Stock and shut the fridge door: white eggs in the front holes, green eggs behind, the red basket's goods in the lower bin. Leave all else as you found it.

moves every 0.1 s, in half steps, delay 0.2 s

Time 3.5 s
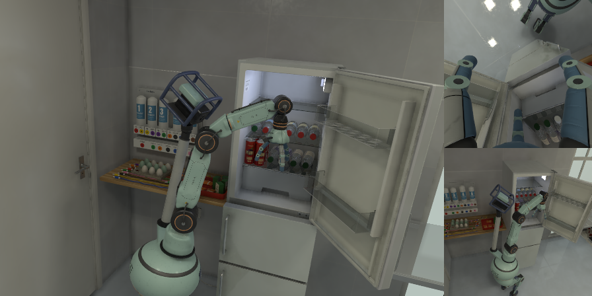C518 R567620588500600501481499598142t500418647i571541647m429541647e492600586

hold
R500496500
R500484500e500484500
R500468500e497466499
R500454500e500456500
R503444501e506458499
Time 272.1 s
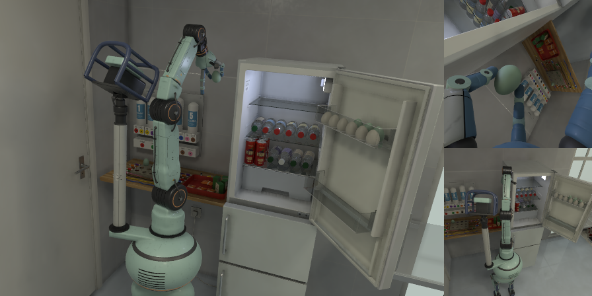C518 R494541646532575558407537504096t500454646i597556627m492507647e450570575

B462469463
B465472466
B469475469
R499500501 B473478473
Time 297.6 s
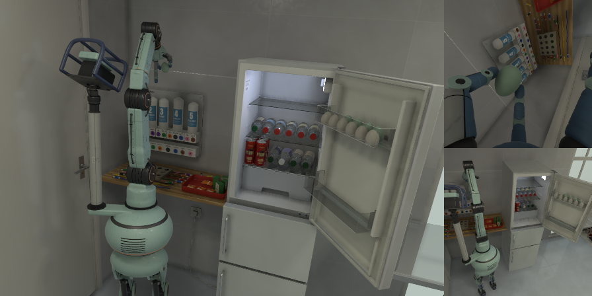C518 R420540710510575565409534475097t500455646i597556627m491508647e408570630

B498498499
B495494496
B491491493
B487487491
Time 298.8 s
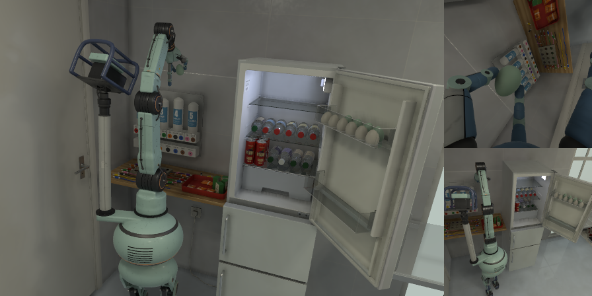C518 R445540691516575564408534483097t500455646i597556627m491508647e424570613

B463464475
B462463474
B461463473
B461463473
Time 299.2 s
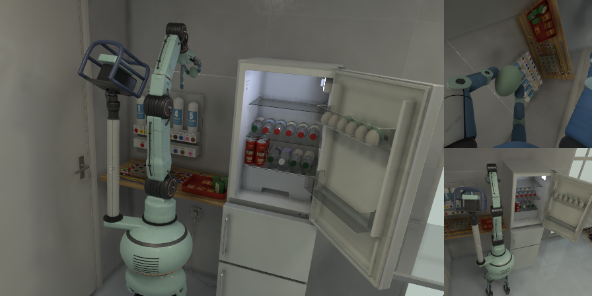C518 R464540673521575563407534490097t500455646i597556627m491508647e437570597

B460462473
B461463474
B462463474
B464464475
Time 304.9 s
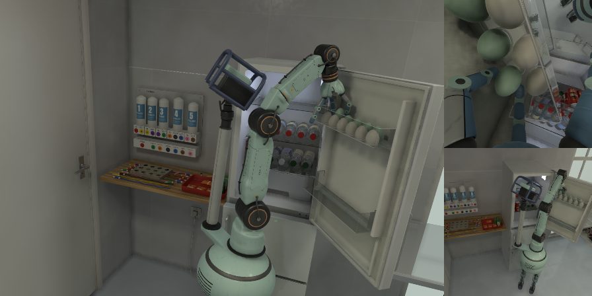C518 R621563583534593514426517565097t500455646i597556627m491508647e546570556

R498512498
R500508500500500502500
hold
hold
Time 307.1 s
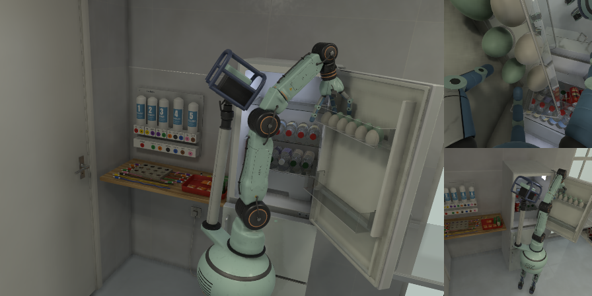C518 R621558583540590515427521565106t500446646i597556627m485509647e546570556

R453440472507500473500
R447458470504500480500
R457474475503500488500
R478488485
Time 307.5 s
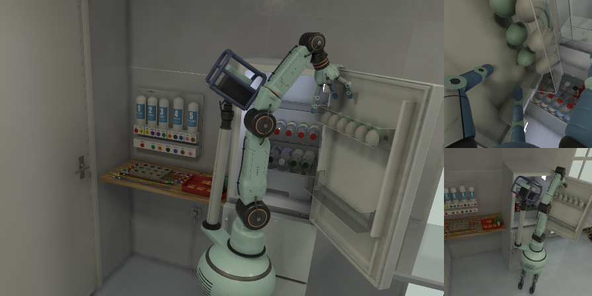C518 R615542579560577521433533567106t500446646i597556627m485509647e537570554

hold
hold
R500500500
R498500500
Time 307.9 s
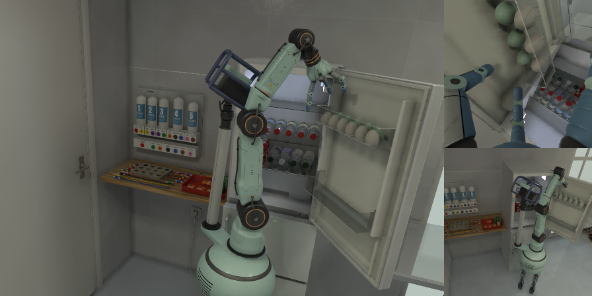C518 R611540576562575522435534567106t500446646i597556627m485509647e534570555

R498500500
R498500500
hold
hold
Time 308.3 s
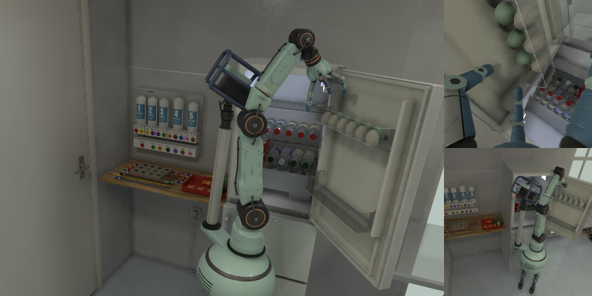C518 R610540576562575522435534567106t500446646i597556627m485509647e534570555

Rt500488501m508495500
Rt500485501
Rt500488500
hold
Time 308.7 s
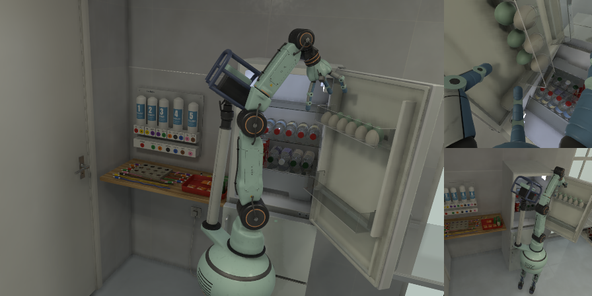C518 R610540576562575522435534567108t500439647i597556627m488507648e534570555

hold
hold
hold
hold
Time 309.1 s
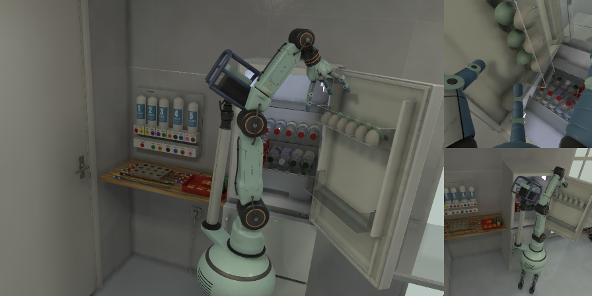C518 R610540576562575522435534567110t500431647i597556627m493504647e534570555

hold
hold
hold
R502500500
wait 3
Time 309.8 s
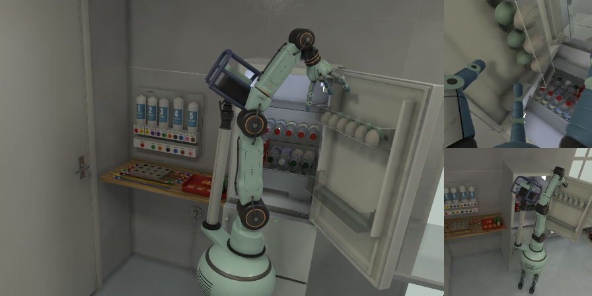C518 R611540576562575522435534567110t500431647i597556627m493504647e534570555

B498501498
B492504492
B482508483
B473512473
R486498499500500498500 B465516464
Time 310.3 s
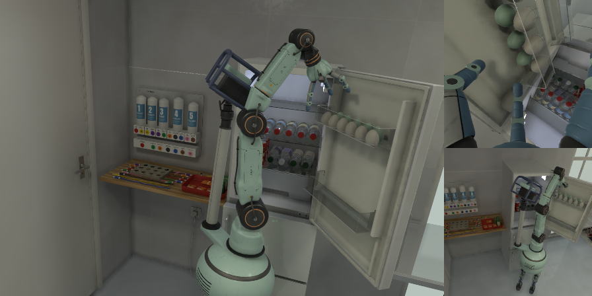C518 R610540575562575521436534568110t500431647i597556627m493504647e532570555

B457520456
B451523450
B446525445
B442527441
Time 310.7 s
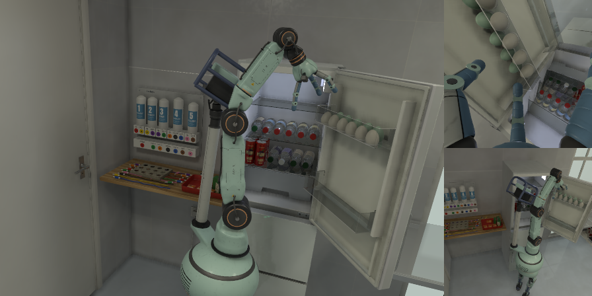C518 R593540566565575514444534575110t500431647i597556627m493504647e516570555

B439530437
B438531436
B439530437
B439529437
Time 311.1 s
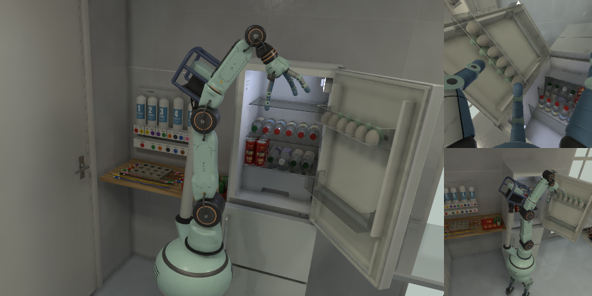C518 R566540555566575502458534584110t500431647i597556627m493504647e490570558

B443527441
B447525446
B453523451
B458520457
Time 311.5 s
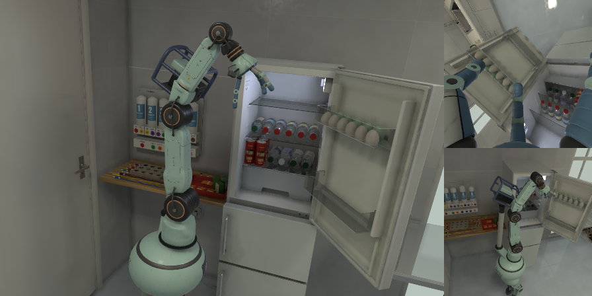C518 R537540549565575490475534590110t500431647i597556627m493504647e462570566

B466516465
B475511474
B483507483
B492503492
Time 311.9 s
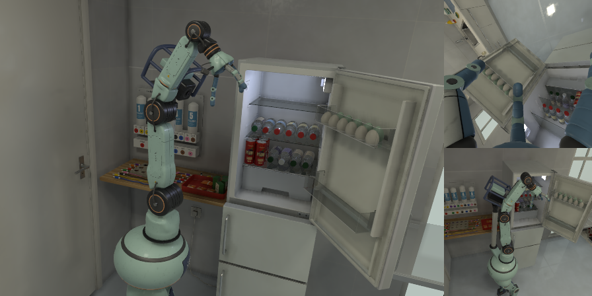C518 R517540549564575482486535593110t500431647i597556627m493504647e444570575

B499502502
B501505513
B500510524
B500515534
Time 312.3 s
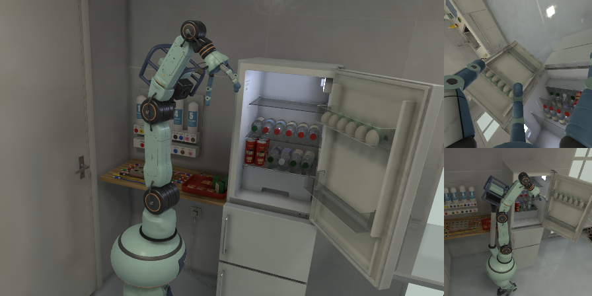C518 R515540549563575481487535593110t500431647i597556627m493504647e440570578

B499520543
B499524552
B499527560
B499529566
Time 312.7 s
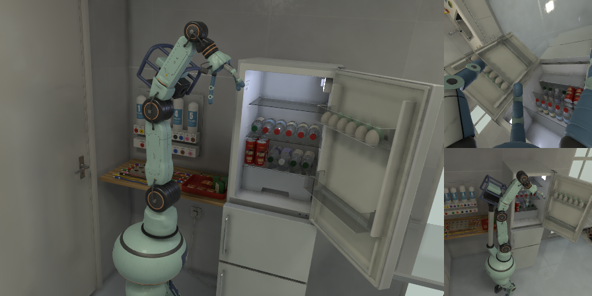C518 R518540567565575489475535590110t500431647i597556627m493504647e439570585

B499531571
B499533575
B499535579
B499535579
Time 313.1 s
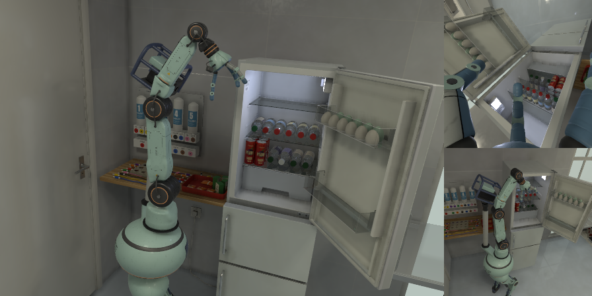C518 R517540591566575501459535584110t500431647i597556627m493504647e438570593

B498535580
B498535579
B499533575
B499531571
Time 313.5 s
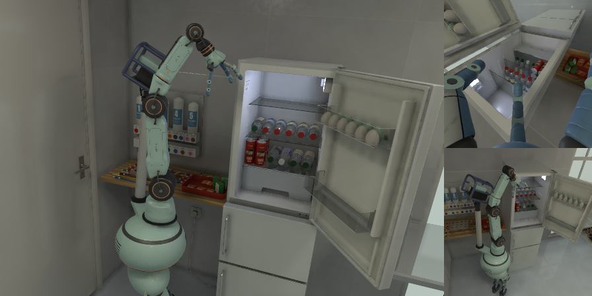C518 R511540622564575517440535572110t500431647i597556627m493504647e433570605

R502500500 B499528565
B499526558
B500523551
B500519543
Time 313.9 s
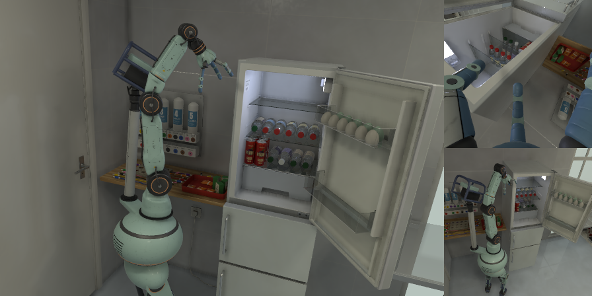C518 R499540647559575530426535558110t500431647i597556627m493504647e426570614

B500514533
B500509522
B500505512
hold
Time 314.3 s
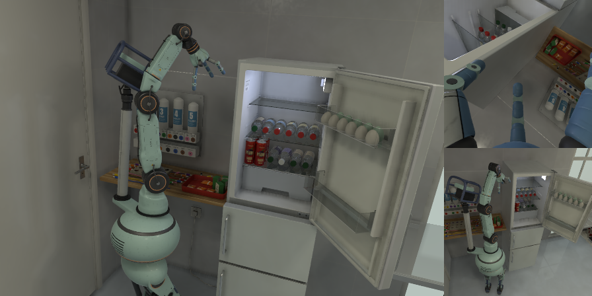C518 R489540660555575537420535549110t500431647i597556627m493504647e420570619

hold
hold
R500522515501506503500
R501548535502512505500
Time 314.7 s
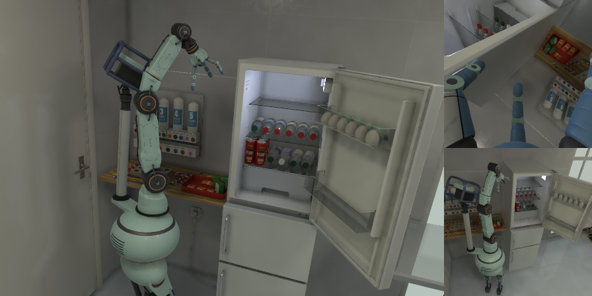C518 R489540661554575537419535548110t500431647i597556627m493504647e420570620

R500566549501518507500
R499576556501522509500
R501582561502522512500
R500584565502522512500
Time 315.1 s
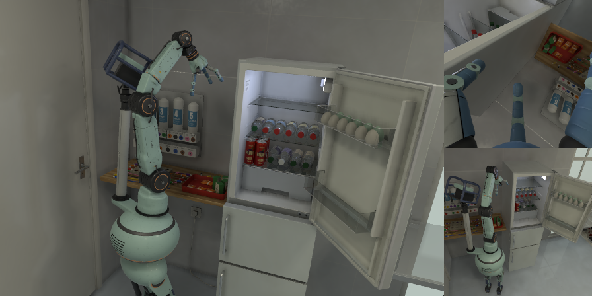C518 R489551668555577532423530557110t500431647i597556627m493504647e418571610

R500584565502522512500
R501584563504522510500
R501584561504522510500
R499586562504522512500
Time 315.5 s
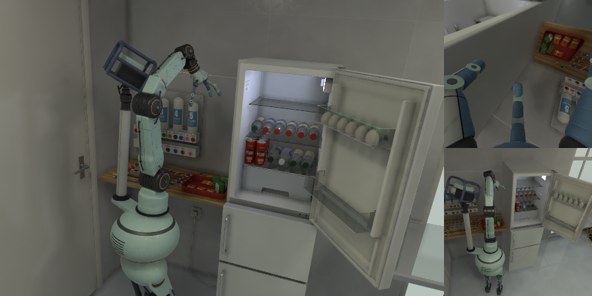C518 R489569681553581524432524569110t500431647i597556627m493504647e424571605

R501586563502522512500
R503586564502522512500
R501584563504522512500
R501586563504522512500
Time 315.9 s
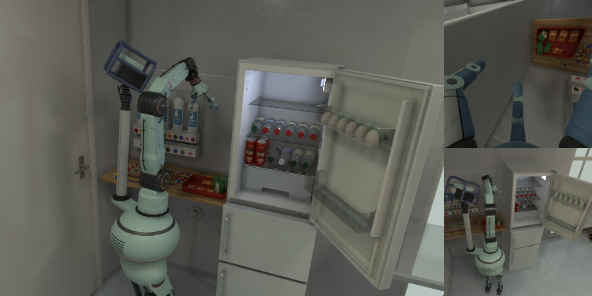C518 R489588695550585517443517580110t500431647i597556627m493504647e428570609

R501584561502522512500
R501586561502522512500
R501586563504522512500
R501586563504522512500
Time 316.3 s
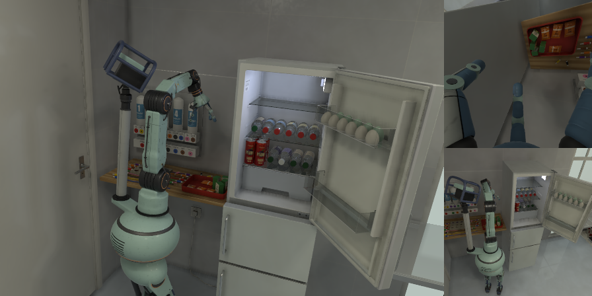C518 R489607708544589510456512589110t500431647i597556627m493504647e433570620

R501586561503522510500
R501586561503522510500
R501584563504522512500
R501584561504522512500
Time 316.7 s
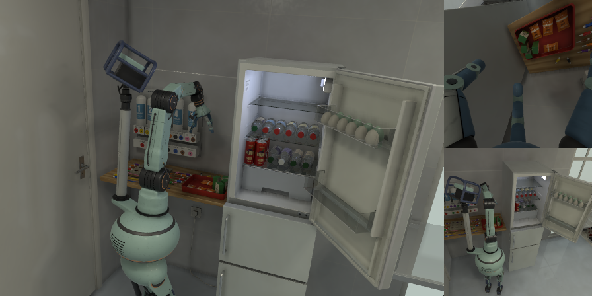C518 R489626721538592504472507596110t500431647i597556627m493504647e437571634

R501584561504522510500
R501586561504522510500
R501586561503522510500
R501586561502522512500
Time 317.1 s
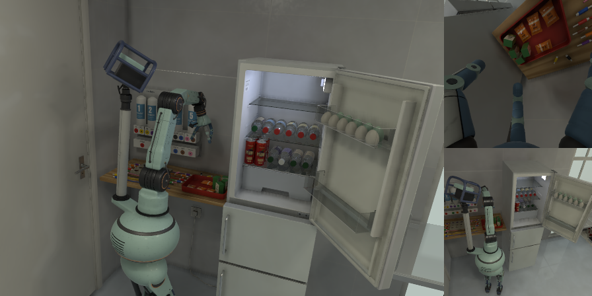C518 R488644734530595500488503599110t500431647i597556627m493504647e443575650

R503586564504522512500
R501586561504522510500
R502586559504522510500
R502586559504522510500
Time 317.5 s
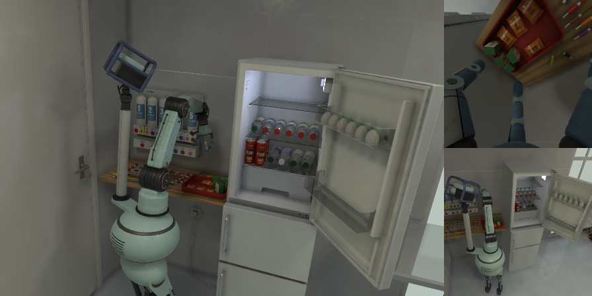C518 R489663748522598497505502600110t500431647i597556627m493504647e448584667

R502582559504522510500
R502576555503520510500
R501562541503516508500
R501546530502512505500
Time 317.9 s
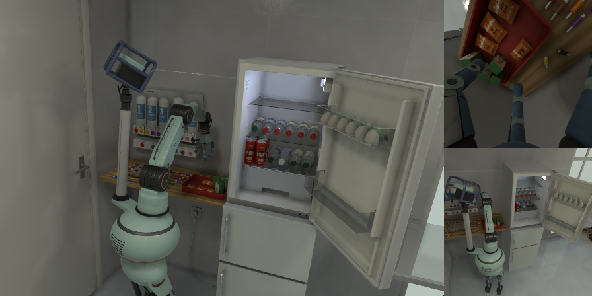C518 R488681760514599496522501598110t500431647i597556627m493504647e453596682

R500522515501506503500
R500508504
hold
hold
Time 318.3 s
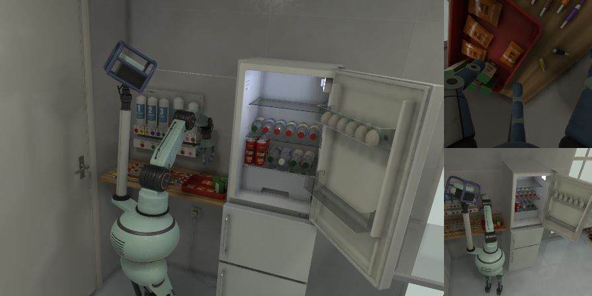C518 R489689766510599495529502596110t500431647i597556627m493504647e456605689

hold
hold
R497498501
hold
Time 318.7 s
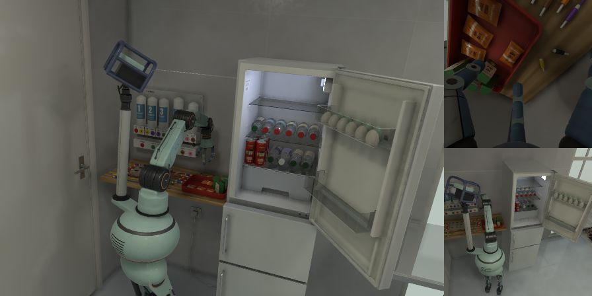C518 R489689766510599496529501596110t500431647i597556627m493504647e456605689

hold
hold
R508526512
R518550525
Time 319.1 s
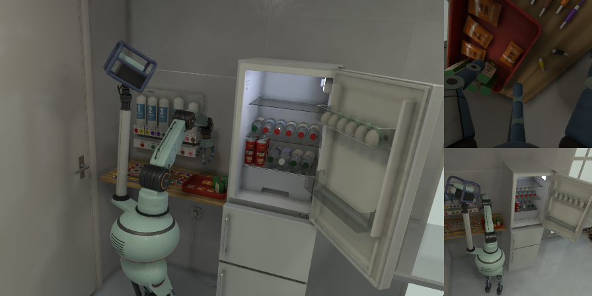C518 R488689766510599496529501596110t500431647i597556627m493504647e456605689

R523566533
R523570533502500501500
R523572533
R522570530
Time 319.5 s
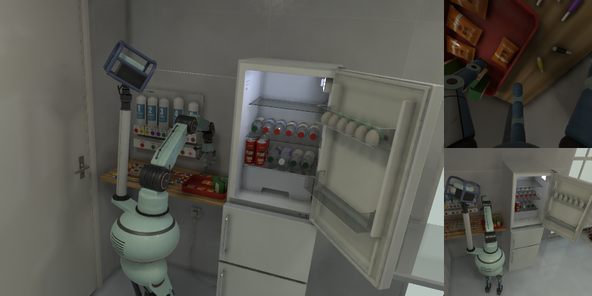C518 R492700771510599495529502596110t500431647i597556627m493504647e458612694

R516568524
R511562515
R504550506
R500538500
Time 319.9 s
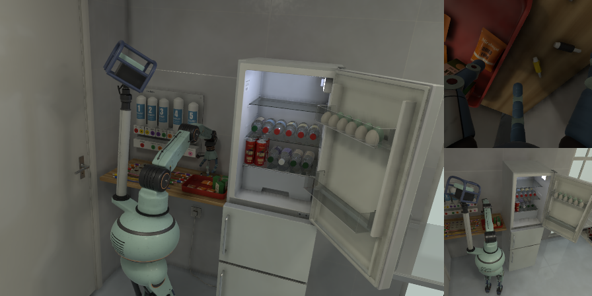C518 R496714777509599496529501596110t500431647i597556627m493504647e462626701

R498524495
R496516488
R495508481
R493504475
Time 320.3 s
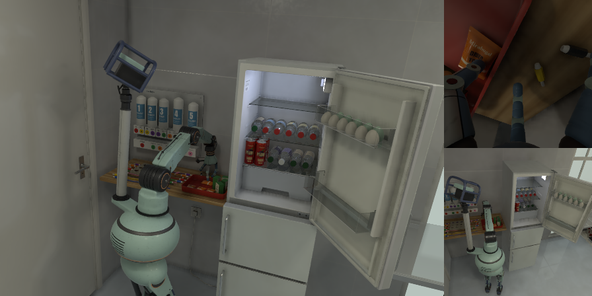C518 R496722777510599496529501596109t500432647i597556627m493504647e462631703

R491502473
R491496473
R492482477
R490468481
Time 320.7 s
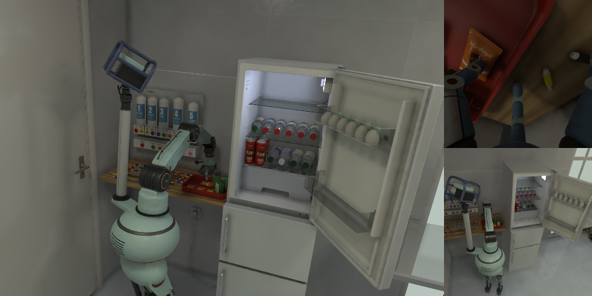C518 R494722772509599496529501596109t500432647i597556627m493504647e462625700

R484460470
R479462455
R478468452
R480474459
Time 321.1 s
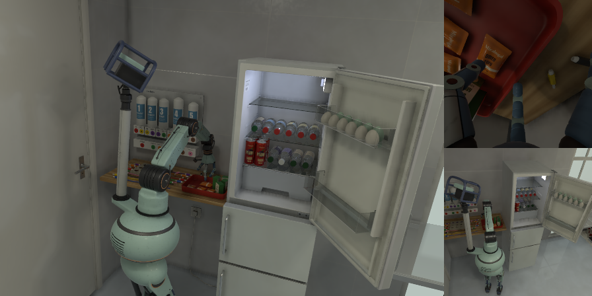C518 R492716766510599496529501596110t500431647i597556627m493504647e460616696

R489484478
R497494492
hold
hold
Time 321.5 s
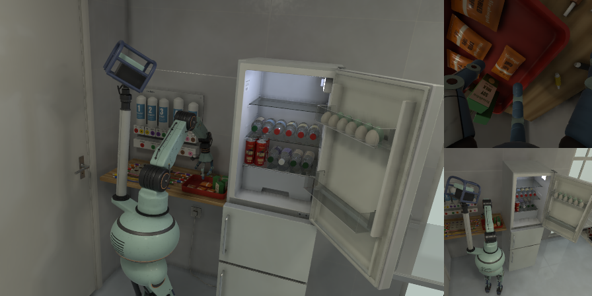C518 R488711759510599497529500596110t500431647i597556627m493504647e458606690

R503474503t500499500
R504454506499498502500
R503480503t500499500
R502522501
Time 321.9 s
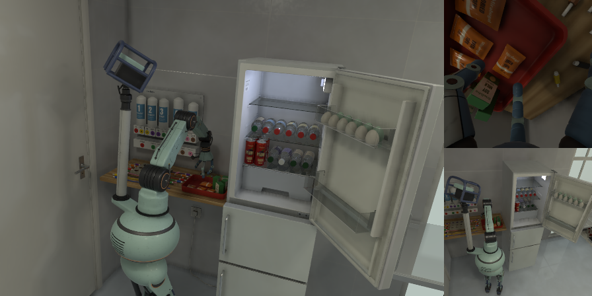C518 R489706759509600496528501596110t500431647i597556627m493504647e458605688

R501550503498500499500
R499556502
R498556499
R499552497
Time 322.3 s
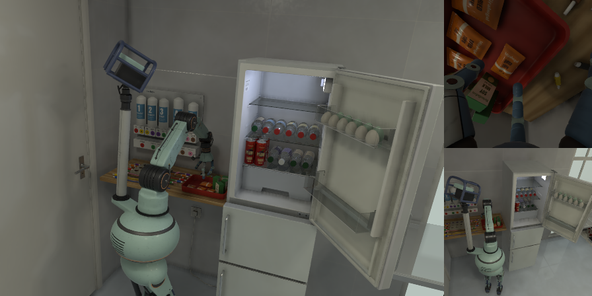C518 R489714760509599495528502596110t500430647i597556627m493504647e459609691

R500540500
R500530500
R500522500
R501518498
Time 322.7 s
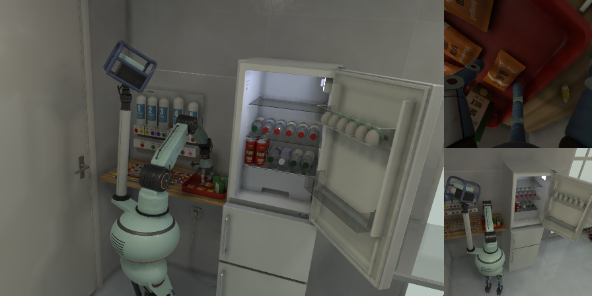C518 R489722759509599495528502596110t500430647i597556627m493504647e459612694

R501512498
hold
Rm499501500
hold
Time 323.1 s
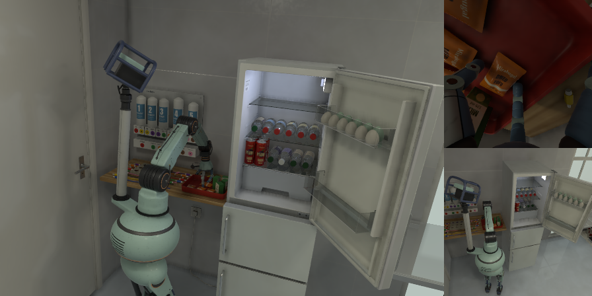C518 R489725759509599496528502596110t500430647i597556627m494503647e460614695

Rt500508501m498502500
Rt500512502
Rt500512502
Rt500512501m498502501
Rt500512501m499501502
Rt500512501m500500501
